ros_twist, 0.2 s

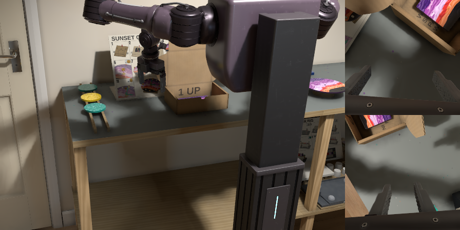R 535 -231 251, 10 -1 -99, 96 -26 10, 39. L 507 209 120, 15 -9 -99, -84 -54 -8, 108. Base. Camera -1032 618 695, 87 -28 -41, -30 -95 2

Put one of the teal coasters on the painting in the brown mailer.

right_twist: {linear: {x: 0.000, y: 0.002, z: 0.001}, angular: {x: 0.00, y: 0.00, z: 0.00}}
right_gripper: {position: 0.039}
left_twist: {linear: {x: -0.003, y: 0.199, z: -0.021}, angular: {x: -0.18, y: -0.17, z: 0.67}}
left_gripper: {position: 0.108}
cmd_vel: {linear: {x: 0.000, y: 0.000}, angular: {z: 0.00}}
